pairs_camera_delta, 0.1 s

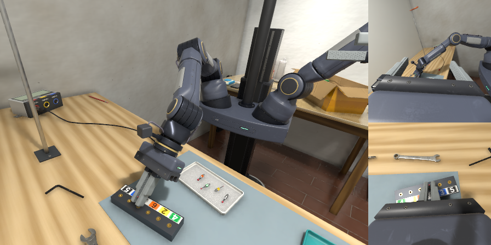R -103 175 436, -47 88 -11, -76 -33 56, 6. L 337 -154 394, -95 -13 27, 28 -10 95, 110. Camera 405, 7 -89 -45

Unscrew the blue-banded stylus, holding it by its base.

R: position x=-1 y=+0 z=+2 rotation rx=+1.8 ry=-16.0 rz=-8.0 grip=-1 | L: position x=+0 y=+0 z=+0 rotation rx=-0.1 ry=+0.0 rz=+0.0
